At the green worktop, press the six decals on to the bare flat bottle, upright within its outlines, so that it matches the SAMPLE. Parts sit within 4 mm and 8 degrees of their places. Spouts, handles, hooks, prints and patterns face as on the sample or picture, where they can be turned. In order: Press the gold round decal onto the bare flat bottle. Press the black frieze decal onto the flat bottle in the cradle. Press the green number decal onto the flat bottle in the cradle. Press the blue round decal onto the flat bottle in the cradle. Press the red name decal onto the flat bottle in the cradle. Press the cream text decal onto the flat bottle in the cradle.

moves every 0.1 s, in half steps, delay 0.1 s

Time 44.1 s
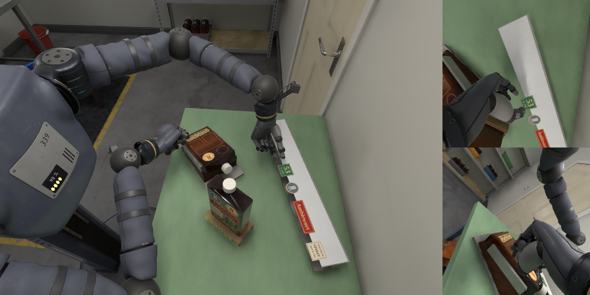C553 R465651370547584527529456585000t521544581i518548625m506544575r490540566l478539560e454642260 L542653359538559429527420447018t515476625i515430626m506457574r490460565l478461559e466597425

hold
hold
L498498500
L496498499
hold
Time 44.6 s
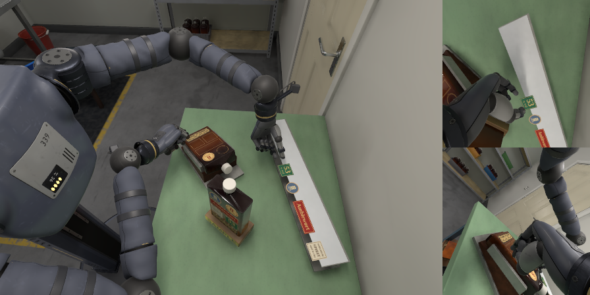C553 R465651370547584527529456585000t521544581i518548625m506544575r490540566l478539560e454642260 L541653358538559429527420447018t515476625i515430626m506457574r490460565l478461559e466597425

hold
hold
L503510497t500495500i500506500
L504520493
L505526487t500495500i500506500
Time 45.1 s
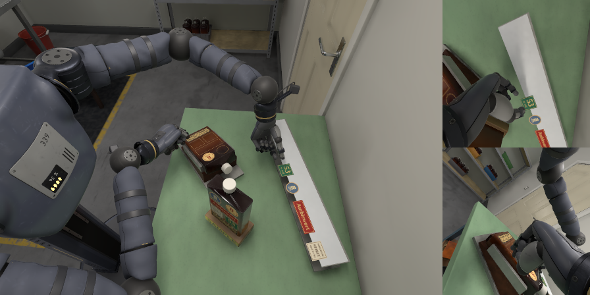C553 R465651370547584527529456585000t521544581i518548625m506544575r490540566l478539560e454642260 L542655358538559429527420447013t515473625i515434626m506457574r490460565l478461559e466598425

L506526483t500495500i501506500
L505520481t500495500i501506500
L504510485i501506500
L502504490t500495500i500506500
Lt500495500i500506500
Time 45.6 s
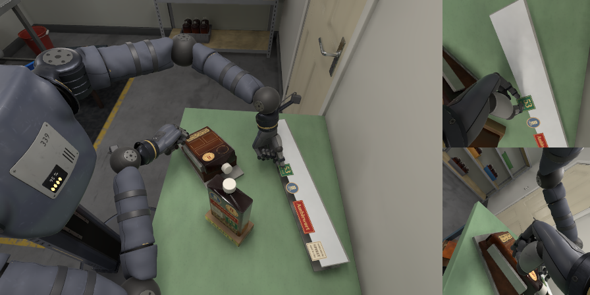C553 R465651370547584527529456585000t521544581i518548625m506544575r490540566l478539560e454642260 L543659354538559429527420447002t515467625i516442626m506457574r490460565l478461559e468600421

Lt500495500i501506500
Lt500495500i501506500
Lt500495500
Lt499497500
Lt500494498i501506498
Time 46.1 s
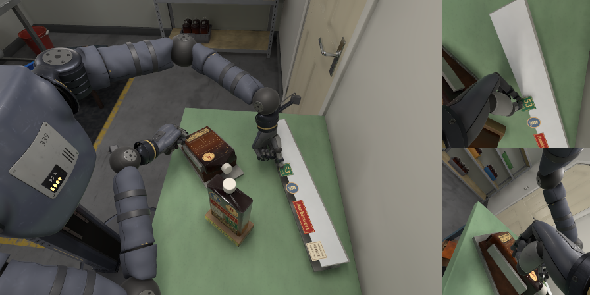C553 R465651370547584527529456585000t521544581i518548625m506544575r490540566l478539560e454642260 L543659354538559429527420447000t515462625i517449626m506457574r490460565l478461559e468600421

Lt501489495i501510496m500500497r500500497l501500498
Lt502485494i502513495
L498498500i502511496m500500497l501500497
Li501509496m500500497r500500497
L500496500t502485495m500500497l500500498
